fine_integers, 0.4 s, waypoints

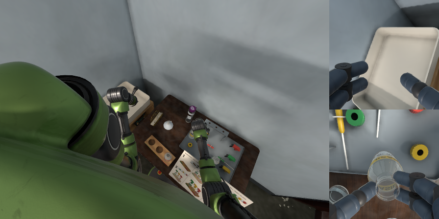R 516 6 137, 0 0 -100, -100 -4 0, 18, tips 0 -16 145, 12 20 147, -12 19 146. L 399 482 411, 46 63 -63, 14 -75 -65, 40, tips 0 29 145, 12 -28 146, -12 -27 147. Base. Camera 92 35 1043, 45 26 -86, 50 -87 0
51603,622,13734,22626,-21783,-8,1831,0,-1611,14474,1152,1977,14662,-1151,1885,14640,39891,48198,41106,-23327,462,-6437,3957,0,2893,14497,1152,-2804,14609,-1151,-2744,14662,0,0,0

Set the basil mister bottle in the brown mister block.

51539,613,16524,22628,-21784,-14,344,0,290,13673,1151,171,13963,-1151,477,14036,39874,48188,41118,-23319,463,-6440,3976,0,2899,14492,1151,-2813,14603,-1151,-2791,14580,-2,-3,2
